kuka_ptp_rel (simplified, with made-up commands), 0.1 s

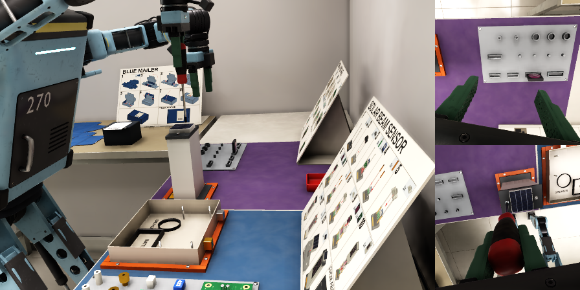R joints 137 -3 -95 77 -60 90 75, 420 94 350, -4 0 -100, 7 -100 -1, 29. L joints 117 67 -90 118 95 -95 36, 416 330 239, 1 1 -100, 26 97 1, 75. Torso joints 460. Base. Camera 723 -927 428, -21 94 -28, 98 19 -9

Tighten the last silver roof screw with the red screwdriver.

R: PTP_REL {A1 -1.01, A2 -0.27, A3 1.31, A4 -0.31, A5 -1.42, A6 1.36, A7 -10.57}
R: GRIP(0.3)
L: PTP_REL {A1 -0.01, A2 0.04, A3 0.00, A4 -0.01, A5 -0.01, A6 0.02, A7 -0.05}
